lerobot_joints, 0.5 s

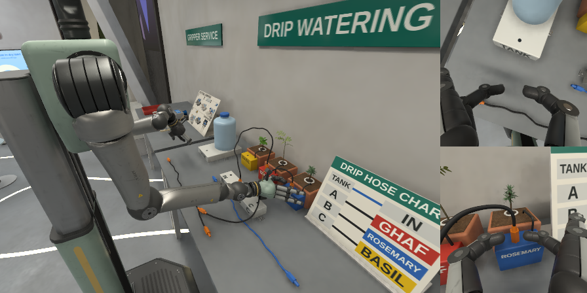R joints 1 -6 -7 76 18 8 87, 676 -205 899, 98 -18 -10, -18 -98 2, 27, tips 0 -23 128, 23 94 136, 0 22 130, -23 94 136. L joints -16 24 -18 133 79 -89 55, 400 327 940, 43 13 -89, 29 -96 1, 28, tips 0 23 129, 23 -103 129, 0 -22 130, -23 -102 129. Torso joints 861. Base. Camera 115 -714 1452, 38 80 -46, 90 -44 -3
{"right_j1.pos": 1.1, "right_j2.pos": -6.4, "right_j3.pos": -6.9, "right_j4.pos": 75.5, "right_j5.pos": 18.2, "right_j6.pos": 8.4, "right_j7.pos": 86.9, "right_grip.pos": 22, "right_thumb_x.pos": 0.0, "right_thumb_y.pos": -22.9, "right_thumb_z.pos": 128.5, "right_index_x.pos": 23.0, "right_index_y.pos": 94.4, "right_index_z.pos": 136.2, "right_middle_x.pos": 0.0, "right_middle_y.pos": 22.3, "right_middle_z.pos": 129.9, "right_ring_x.pos": -23.0, "right_ring_y.pos": 94.1, "right_ring_z.pos": 136.4, "left_j1.pos": -15.5, "left_j2.pos": 24.0, "left_j3.pos": -17.8, "left_j4.pos": 132.8, "left_j5.pos": 79.0, "left_j6.pos": -88.6, "left_j7.pos": 55.4, "left_grip.pos": 22, "left_thumb_x.pos": 0.0, "left_thumb_y.pos": 23.5, "left_thumb_z.pos": 128.7, "left_index_x.pos": 23.0, "left_index_y.pos": -102.7, "left_index_z.pos": 129.1, "left_middle_x.pos": 0.0, "left_middle_y.pos": -21.8, "left_middle_z.pos": 130.3, "left_ring_x.pos": -23.0, "left_ring_y.pos": -102.4, "left_ring_z.pos": 129.1, "t1.pos": 860.7, "forward.pos": 0.0, "left.pos": 0.0, "turn_left.pos": 0.0}

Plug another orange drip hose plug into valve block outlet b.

{"right_j1.pos": -4.2, "right_j2.pos": -6.6, "right_j3.pos": -8.0, "right_j4.pos": 83.7, "right_j5.pos": 18.7, "right_j6.pos": 6.0, "right_j7.pos": 85.2, "right_grip.pos": 22, "right_thumb_x.pos": 0.0, "right_thumb_y.pos": -23.6, "right_thumb_z.pos": 128.5, "right_index_x.pos": 23.0, "right_index_y.pos": 101.9, "right_index_z.pos": 129.9, "right_middle_x.pos": 0.0, "right_middle_y.pos": 22.1, "right_middle_z.pos": 130.8, "right_ring_x.pos": -23.0, "right_ring_y.pos": 102.3, "right_ring_z.pos": 129.6, "left_j1.pos": -15.4, "left_j2.pos": 24.0, "left_j3.pos": -17.8, "left_j4.pos": 132.7, "left_j5.pos": 79.0, "left_j6.pos": -88.7, "left_j7.pos": 55.4, "left_grip.pos": 22, "left_thumb_x.pos": 0.0, "left_thumb_y.pos": 23.3, "left_thumb_z.pos": 128.3, "left_index_x.pos": 23.0, "left_index_y.pos": -102.9, "left_index_z.pos": 129.4, "left_middle_x.pos": 0.0, "left_middle_y.pos": -22.4, "left_middle_z.pos": 129.9, "left_ring_x.pos": -23.0, "left_ring_y.pos": -102.2, "left_ring_z.pos": 129.4, "t1.pos": 860.7, "forward.pos": -0.2, "left.pos": -0.2, "turn_left.pos": 0.0}
